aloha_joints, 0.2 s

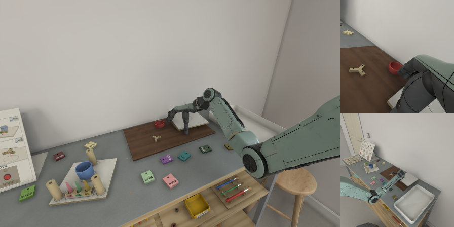R joints 9 25 88 35 -77 -23, 730 50 37, 6 32 -95, 91 36 18, 115, tips 18 -14 147, 27 125 149, 5 126 150, -14 128 145. Torso joints 614. Base. Camera 77 376 500, 81 -36 -46, -43 -90 -5
[0.159, 0.445, 1.528, 0.612, -1.346, -0.406, 1.00, 0.018, -0.014, 0.147, 0.027, 0.125, 0.149, 0.005, 0.126, 0.150, -0.014, 0.128, 0.145, 0.614, 0.000, 0.000, 0.000]

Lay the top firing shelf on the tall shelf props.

[0.152, 0.409, 1.576, 0.548, -1.292, -0.314, 1.00, 0.020, -0.012, 0.148, 0.027, 0.125, 0.150, 0.005, 0.126, 0.150, -0.018, 0.124, 0.146, 0.614, 0.000, 0.000, 0.000]
